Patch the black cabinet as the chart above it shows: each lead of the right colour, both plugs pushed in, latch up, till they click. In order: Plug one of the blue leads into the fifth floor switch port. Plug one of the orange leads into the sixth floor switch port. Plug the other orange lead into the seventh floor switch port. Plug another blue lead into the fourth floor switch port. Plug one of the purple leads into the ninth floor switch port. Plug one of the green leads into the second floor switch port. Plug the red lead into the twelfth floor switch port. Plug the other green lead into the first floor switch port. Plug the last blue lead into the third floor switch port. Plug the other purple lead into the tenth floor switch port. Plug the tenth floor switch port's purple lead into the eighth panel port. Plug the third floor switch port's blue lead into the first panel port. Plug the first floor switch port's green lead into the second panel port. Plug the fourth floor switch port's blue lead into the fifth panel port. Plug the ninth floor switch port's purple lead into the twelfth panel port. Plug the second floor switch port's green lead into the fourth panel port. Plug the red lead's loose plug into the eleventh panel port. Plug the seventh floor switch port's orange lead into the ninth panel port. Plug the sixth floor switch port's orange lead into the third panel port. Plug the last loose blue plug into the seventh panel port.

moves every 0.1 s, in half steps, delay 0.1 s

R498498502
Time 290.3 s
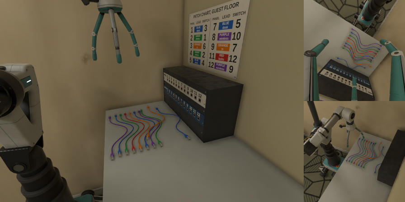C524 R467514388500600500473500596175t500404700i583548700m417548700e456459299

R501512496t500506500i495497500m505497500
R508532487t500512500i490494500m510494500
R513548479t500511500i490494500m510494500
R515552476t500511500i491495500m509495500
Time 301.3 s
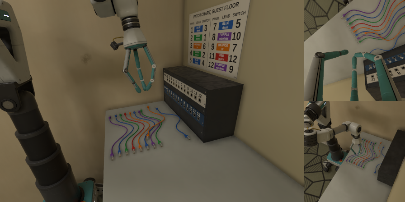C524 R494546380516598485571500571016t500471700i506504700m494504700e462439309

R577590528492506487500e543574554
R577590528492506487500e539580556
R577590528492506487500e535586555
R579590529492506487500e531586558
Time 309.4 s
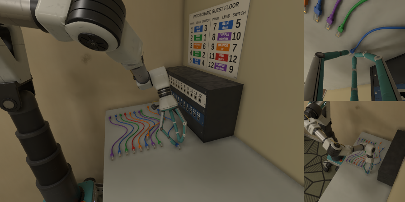C524 R523603378525590464588495547015t500472699i506504699m494503699e472489333

R483472536500464500500
R482484542500456500500e503482496
R480492546500454500500e502484500
R480494546500452500500
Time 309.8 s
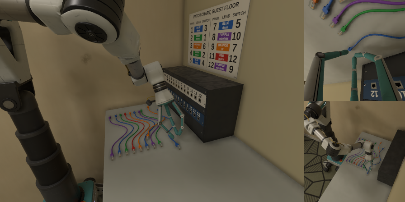C524 R521599385532590470575495566016t500472700i506504699m494503699e472485332

R480494548500452500500
R482494546500452500500e496512481
R482494546500452500500e496516481
R482494544500452500500e496514481
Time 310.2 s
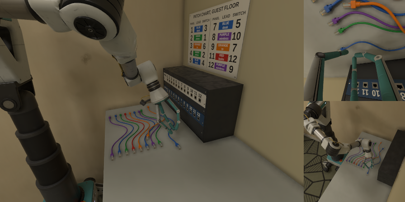C524 R518599393539590480554495584016t500472700i506504699m494503699e472486331

R482492546500452500500e499502492
R482494546500454500500e499494492
R482494544500454500500t500499500e501494496
R484494544500452502500e498504486
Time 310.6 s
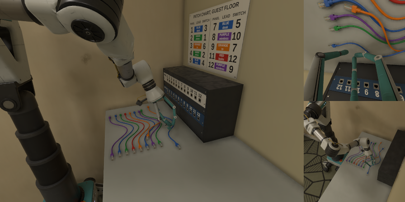C524 R516598400543590490532495595016t500472700i506504699m494503699e472486330

R484494544502452502500e495516477
R484494544502452500500
R484494544500452500500
R486494547500452500500
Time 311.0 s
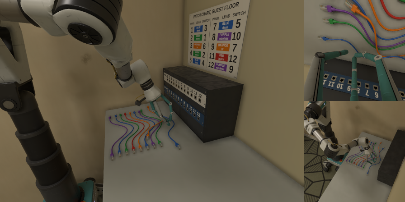C524 R513597410543590504500495600016t500471700i506504699m494503699e472487327

R486494547500452500500
R486496545500452500500
R484494544500452500500
R486494545500454500500e499506496
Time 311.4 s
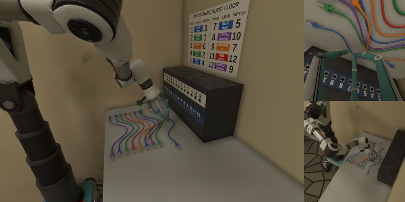C524 R511597418540590516472495596016t500471700i506504699m494503699e472485328

R488494547500454500500e499506496
R488494545500452502500
R488494545500452502500
R488492545500452500500
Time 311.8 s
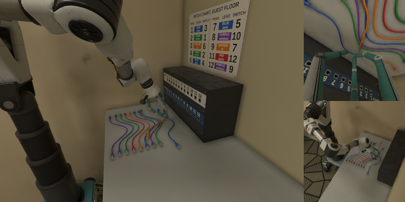C524 R509596425534591525450495586016t500471700i506504699m494503699e472486328

R488494547500452500500e502496514
R488494545500454500500e501498510
R488494547500452500500
R488494547500452500500
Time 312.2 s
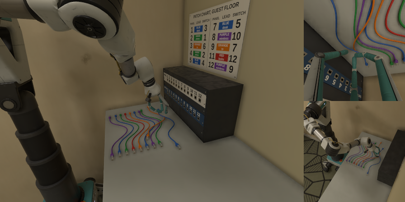C524 R506596434524591534425495566016t500471700i506504699m494503699e473484332

R490494547500452500500e504490533
R490494547500454500500e502496531
R490494549500452500500
R490494547500452500500
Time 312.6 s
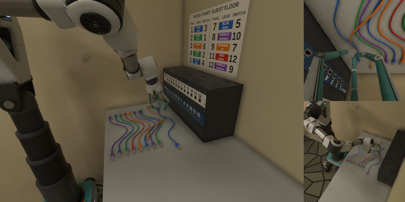C524 R505595442515591539412495546016t500471700i506504699m494503699e473482336

R490492549500452500500
R490494549500452500500
R490494549498452500500
R489494551498452500500
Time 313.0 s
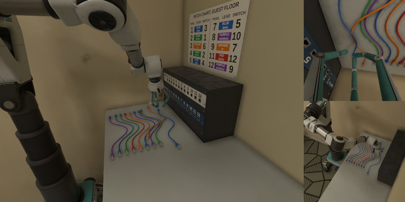C524 R502594451502591542401495516016t500471700i506504699m494503699e473480347

R487494551498452500500
R487494551500452500500
R487494551500452500500
R489496551500452500500
